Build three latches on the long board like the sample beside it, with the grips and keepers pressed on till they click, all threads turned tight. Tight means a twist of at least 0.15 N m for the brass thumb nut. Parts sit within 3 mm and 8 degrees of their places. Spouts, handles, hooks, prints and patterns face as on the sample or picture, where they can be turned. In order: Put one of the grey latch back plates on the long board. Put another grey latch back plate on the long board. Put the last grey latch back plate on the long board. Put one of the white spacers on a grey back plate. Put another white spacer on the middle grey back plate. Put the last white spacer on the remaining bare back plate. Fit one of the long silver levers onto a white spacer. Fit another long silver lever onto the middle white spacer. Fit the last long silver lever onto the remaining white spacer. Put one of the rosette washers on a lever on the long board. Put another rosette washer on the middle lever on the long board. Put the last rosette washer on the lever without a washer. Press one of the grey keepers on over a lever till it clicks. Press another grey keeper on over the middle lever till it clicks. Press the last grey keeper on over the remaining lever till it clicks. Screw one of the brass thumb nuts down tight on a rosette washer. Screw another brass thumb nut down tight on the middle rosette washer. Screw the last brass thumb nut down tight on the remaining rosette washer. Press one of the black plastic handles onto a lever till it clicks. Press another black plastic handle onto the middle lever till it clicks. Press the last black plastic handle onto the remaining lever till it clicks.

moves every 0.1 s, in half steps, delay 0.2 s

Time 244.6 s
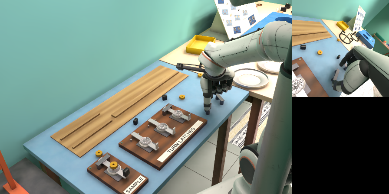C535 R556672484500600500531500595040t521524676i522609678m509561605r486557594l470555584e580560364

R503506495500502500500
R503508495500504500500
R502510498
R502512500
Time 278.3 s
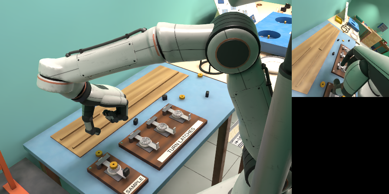C535 R465655431501600500571499570031t522529662i523601660m509562605r486557594l470555585e544565386

R483508489t501505495i500496499
R486512491i500498500
R488516492t500501499
R490520494t501503500
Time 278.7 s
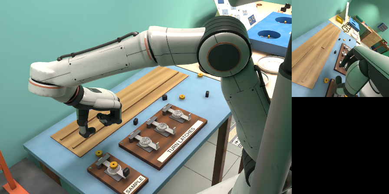C535 R460657429501600500571499570022t523535655i524595656m509562605r486557594l470555585e539566386

R493520495t500502500i500499500
R495520497t501506499i501495498m500500497r500501498l500501498
R495522497t500501500i500499500m499500500r500501500l500501500
R495522497t500504499i500496499m500500499r500501499l500500499
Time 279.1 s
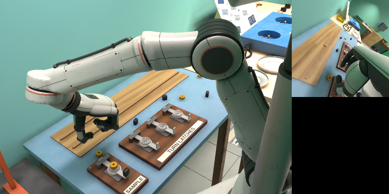C535 R458662428501600500571499570019t524537654i524594656m509562605r486557594l470555585e536568386

R497522497t500500501i500502501m500500502r500500501l500499501
R500522498
R500522498
R500522498500500502500
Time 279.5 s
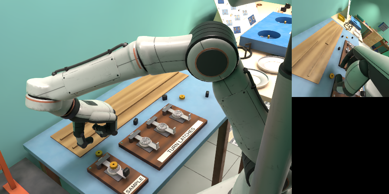C535 R457667427501600500571499570015t524540654i525592656m509561605r486557593l470555584e534569386

R500522498
R500522500
R500524500
R500522500
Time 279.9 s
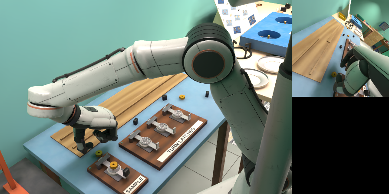C535 R456672427500600500571500570017t524540655i525593656m509562605r486557593l470555585e532570386

R502522500
R502520500
R502516500
R502508500
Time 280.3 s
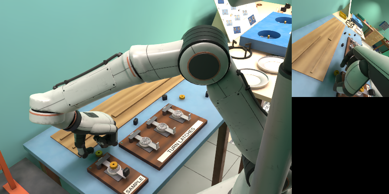C535 R456678427500600500571500570017t524540655i525593656m509562605r486557593l470555585e530571387

R502504500
hold
hold
hold
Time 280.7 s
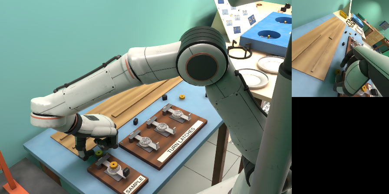C535 R456680426500600500571500570017t524540655i525593656m509562605r486557593l470555585e529572387

R502500502
R502506502
R502510500
R502508500
R502506500
R502508500
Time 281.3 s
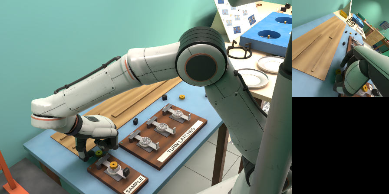C535 R456681427500600500571500570017t524540655i525593656m509562605r486557593l470555585e529572387

R502508500
R502508500
R502506500
R502506500
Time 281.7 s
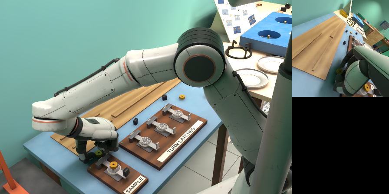C535 R456683427500600500571500570017t524540655i525593656m509562605r486557593l470555585e528573387

R504506499
R504506499
R502504500
hold
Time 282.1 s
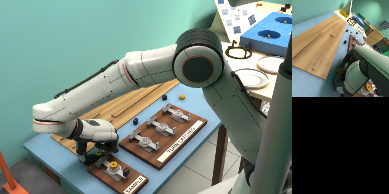C535 R456685426500600500571500570017t524540655i525593656m509562605r486557593l470555585e527573387

R502498500t500505500i500496501
hold
Rt500505500i500495500
Ri500495500
Ri500495500
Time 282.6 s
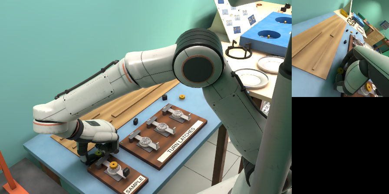C535 R456685426500600500571500570011t524543655i525591657m509562605r486557593l470555585e527573387

Rt500497500i500499500
Rt500500499i500498499m500500499r500500499l501501499
Rt501503498i501496498m500500496r500500496l501501497
Rt501505498i501495498m500500495l501501496
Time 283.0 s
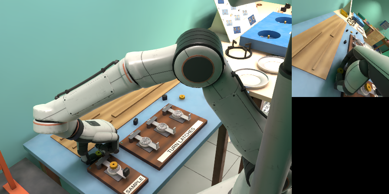C535 R456685426500600500571500570009t524544655i525587657m509561605r486557593l470555585e527573387

Ri501496498m500500495r500500496l501501496
Rt500506498i501494498m500500495r499500496l501501496
Rm500500496r499500496
Rm500500496r500501496l500500497
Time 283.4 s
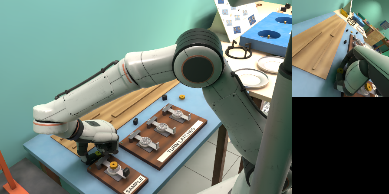C535 R456685426500600500571500570008t525545654i525586656m509561600r486557589l470556580e527573387

R502496500m500500496r500501496l500501497
R502492500m500500496r500501496l500501497
R504480501500498500500m500501496r500501497l500501497
R511458502500496500500
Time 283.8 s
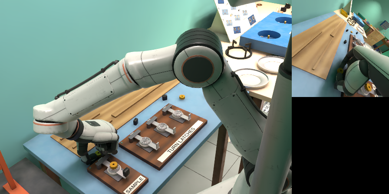C535 R456685426500600500571500570007t524545654i525585656m509562594r486558584l470557576e527573387

R523440503500492500500m500502498r499502498l500501498
R547434508500488500500
R572444512500486500500
R588464517500484500500m500500499r500502499
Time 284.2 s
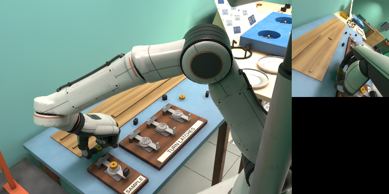C535 R458677427500600500569500573008t524545654i525585656m509563590r486559581l469559573e533570386

R594482518502482500500
R599496519502482498500
R596502517502482498500
R584506516502484498500
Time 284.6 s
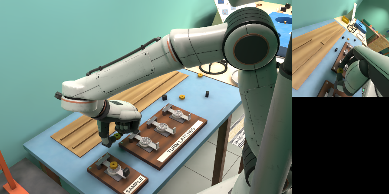C535 R476669430499600500559501581008t524545654i525585656m509564589r486561579l469559572e554561384

R564510512502488498500
R543512509502494498500
R522512505
R506506501500498500500
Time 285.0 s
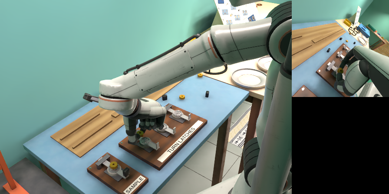C535 R493670433499600500549501587008t524545654i525585656m509564589r486561579l469559572e572559381

hold
hold
hold
R502500502
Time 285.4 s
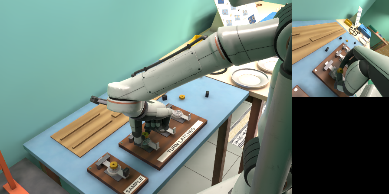C535 R496672434499600500547501588008t524545654i525585656m509564589r486561579l469559572e574559380

R502502502
R502504502
hold
R502502500
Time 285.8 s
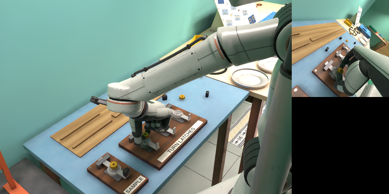C535 R496672434500600500547500588008t524545654i525585656m509564589r486561579l469559572e574559380

R502502500
R502502500
R500504500
R500504500
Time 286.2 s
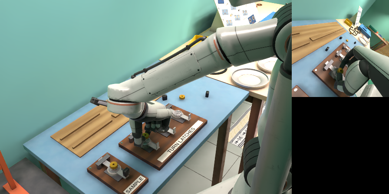C535 R496673434500600500547500588008t524545654i525585656m509564589r486561579l469559572e573559381

R502504502
R502504502
R502506502
R502506500t502505499
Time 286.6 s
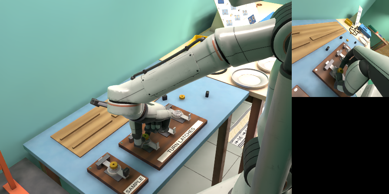C535 R496674434500600500547500588008t524545654i525585656m509564589r486561579l469559572e572559381

R502506500
R502508502
R502498500
hold
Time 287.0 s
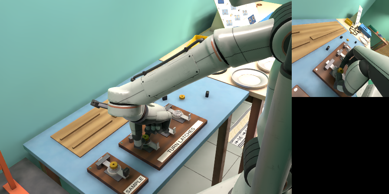C535 R496675434499600500547500588008t525545654i526585656m509564589r486561579l469559572e572559381

hold
hold
R500500502
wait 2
R502500500500510500500
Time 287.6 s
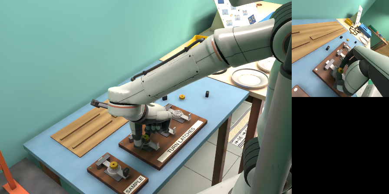C535 R496675434499600500547500588008t525545655i526585656m509564589r486561579l469559572e572559381

R502502500500526500500
R500502500500536500500
R500502498500538498500
R500500498500538498500
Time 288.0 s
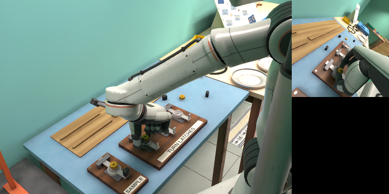C535 R496675434499600500555500584008t525545655i526585656m509564589r486561579l469559572e569559381

R500500498500536500500
R500500500500536500500
R500500500498534500500t500505498
R499496494498516500500t500502499i500497499
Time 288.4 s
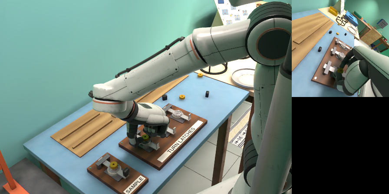C535 R496675434500600501576500565008t525545654i525585656m509564589r486561579l469559572e561560384

R499488486500488500500t501500500i500499500
R501486477500468500500t500499500i500500499
R505490474500462500500i501499499
R517494492500462500500i501497498
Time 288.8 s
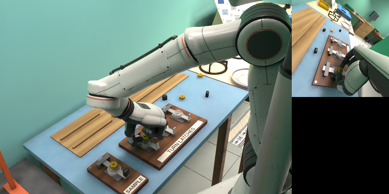C535 R496674433500600500582500557009t525546654i525588658m509564589r486561579l469559572e559560385

R532496524500464500500
R524498534500464500500i500497498
R499500521500464500500t500501500i500501500m500499506r500498505l501498504
R478500513502474500500i500501500m500498507r500498506l501498505
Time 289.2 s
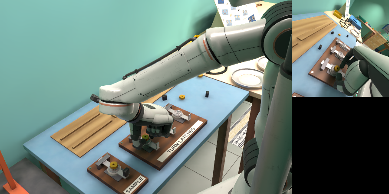C535 R499673432500600500563500577010t525544654i525587657m509564589r486561579l469559572e570559381

R471500515502488500500t502504500r500498504
R474500520m500500502r500499502
R483500524t502505499
R485500507
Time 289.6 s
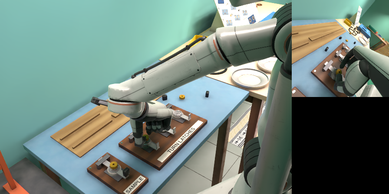C535 R496673435500600500547500588011t524542655i525588656m509562595r486559585l469557577e572559381

R480500476t501504498
R488500466t499500500m500500503r500500502l500499502
R508500482t499498500m500500506r500498504
R527498494t499498501m500500507r500499506l500500504
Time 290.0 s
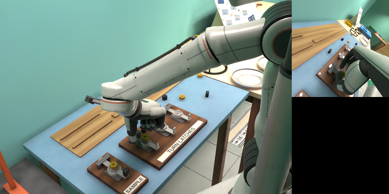C535 R491673436500600500548500588006t526547654i525588656m509562596r486558586l469557577e568559382

R536500488r500500503l501500502
R532500478r500500502l501500502
R521500477i500497499l501500502
R519502494i500496499l500499502
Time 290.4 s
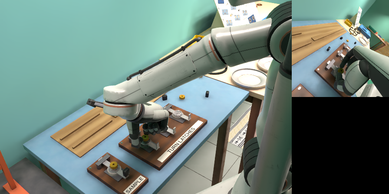C535 R495673433500600500547500588009t525545655i525590657m509562603r486557591l469556581e572559381

R524502525i500495499
R516500533
R494498518i500500501m500500501r500500501l501500501
R477498507t501502499i500501500
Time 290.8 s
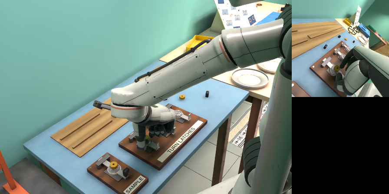C535 R499674432500600500548500588008t525545655i525587656m509562604r486557592l469555583e576559380

R470500513
R474500520t503504499
R481500527t503505498
R483500508
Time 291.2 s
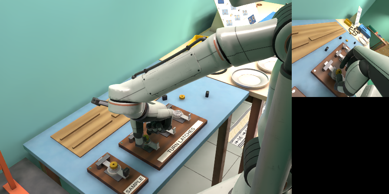C535 R496674435500600500547500588011t523542655i525588656m509562604r486557593l470555584e572559381

R480500474t501505498
R488498466t499500500
R510498481t499498501m500500501r500500501
R527500494l500500501
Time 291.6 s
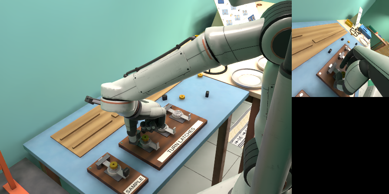C535 R491674435500600500548500588006t526547654i525588656m509562604r486557593l470555584e568559382

R536500488
R530500479
R521500475
R519502494i500496499
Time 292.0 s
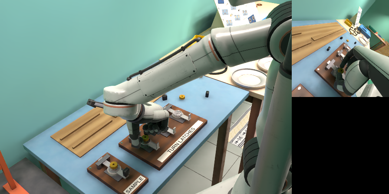C535 R495674433500600500547500588009t525546655i525590657m509562605r486557594l470555585e572559381

R524500525i500495499
R516500533i500498500
R494500518i500501500
R477500509i500501500
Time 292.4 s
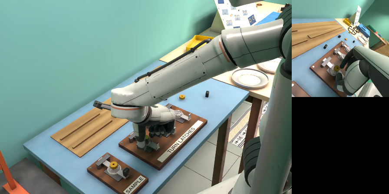C535 R499674432500600500548500588008t525545655i525587656m509562605r486557594l470555585e576559380

R470500513t502503499
R474500520
R481500525t502505499
R485500507
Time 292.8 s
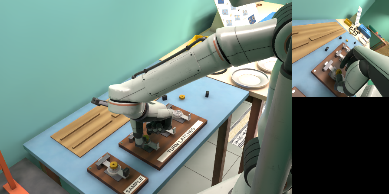C535 R496674435500600500547500588011t523542655i525588656m509562605r486557594l470555585e572559381

R480500476t501505499
R488500466t500501500
R511500483t499498500
R525498494
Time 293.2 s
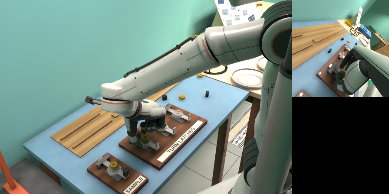C535 R491674435500600500548500588006t525547654i525588656m509562605r486557594l470555585e568559382

R536500488
R530500479
R521500475i500497499
R519500494i500496499
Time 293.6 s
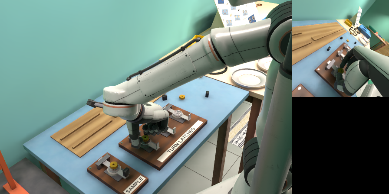C535 R495674433500600500548500588009t524545654i525590657m509562605r486557594l470555585e572559381

R524500525
R516500533
R494500518i500500499
R477500509i500501500
